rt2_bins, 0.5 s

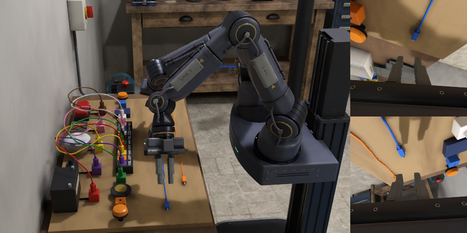R 457 -140 109, 0 -61 -79, 96 -21 16, 21. L 460 367 110, 0 60 -80, -97 -19 -15, 21. Camera 539 1444 913, -9 -87 -48, -100 10 0

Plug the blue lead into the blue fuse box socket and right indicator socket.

0 125 125 109 90 164 158 207 125 130 108 168 162 100 207
